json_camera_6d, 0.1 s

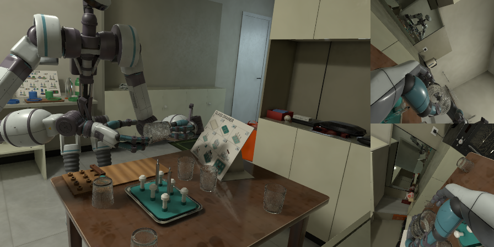R -179 33 1020, 84 -8 53, 47 59 -66, 101, tips 22 -3 153, 33 118 155, 9 119 155. L -68 24 1098, -82 3 -57, -55 -26 79, 62, tips 22 -17 154, 34 -98 155, 9 -100 154. Base. Camera 572, 7 -97 -24
{"right": {"position": [-0.179, 0.033, 1.020], "rotation": [0.261, -0.805, -0.533, 0.468, 0.588, -0.659], "gripper": 0.101, "thumb": [0.022, -0.003, 0.153], "index": [0.033, 0.118, 0.155], "middle": [0.009, 0.119, 0.155]}, "left": {"position": [-0.068, 0.024, 1.098], "rotation": [0.120, -0.966, -0.227, -0.555, -0.255, 0.792], "gripper": 0.062, "thumb": [0.022, -0.017, 0.154], "index": [0.034, -0.098, 0.155], "middle": [0.009, -0.100, 0.154]}, "base": [0.000, 0.000, 0.000]}

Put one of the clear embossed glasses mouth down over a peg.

{"right": {"position": [-0.198, 0.047, 0.987], "rotation": [0.305, -0.815, -0.493, 0.467, 0.579, -0.668], "gripper": 0.094, "thumb": [0.022, 0.000, 0.153], "index": [0.033, 0.115, 0.155], "middle": [0.009, 0.114, 0.155]}, "left": {"position": [-0.058, 0.025, 1.093], "rotation": [-0.014, -0.949, -0.316, -0.557, -0.255, 0.790], "gripper": 0.047, "thumb": [0.025, -0.042, 0.150], "index": [0.033, -0.087, 0.153], "middle": [0.009, -0.087, 0.152]}, "base": [0.000, 0.000, 0.000]}
